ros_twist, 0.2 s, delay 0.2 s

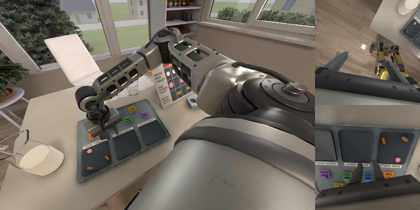R 389 -97 821, 0 0 -100, 9 100 0, 28. L 221 337 1107, 0 0 -100, 0 -100 0, 110. Base. Head -48 46. Camera 94 -60 1235, 47 -52 -72, -74 -67 0

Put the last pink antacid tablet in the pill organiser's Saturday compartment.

right_twist: {linear: {x: 0.078, y: 0.191, z: -0.037}, angular: {x: 0.00, y: 0.00, z: -0.31}}
right_gripper: {position: 0.028}
left_twist: {linear: {x: 0.000, y: 0.000, z: 0.000}, angular: {x: 0.00, y: 0.00, z: 0.00}}
left_gripper: {position: 0.110}
cmd_vel: {linear: {x: 0.000, y: 0.000}, angular: {z: 0.00}}
head: {pan: 0.00, tilt: 0.00}
